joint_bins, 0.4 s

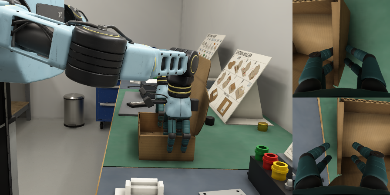R joints 77 26 -89 91 -98 81 144, 474 -47 54, -2 10 -100, -17 98 10, 53, tips 18 -35 131, 19 34 131, -19 34 131, -19 -34 131. L joints 46 55 -59 111 -106 77 148, 442 168 33, 5 -29 -95, -16 94 -30, 9, tips 18 17 130, 19 -8 127, -19 -9 127, -19 14 130. Torso joints 734. Base. Camera 458 -860 357, -8 97 -22, 99 9 4

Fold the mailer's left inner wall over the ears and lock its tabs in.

131 129 130 130 130 131 129 120 128 128 128 128 128 128 128 128 128 128 128 128 128 128 128 127 128 128 127 0 128 128 128 128 128 128 128 128 128 128 128 128 128 128 128 128
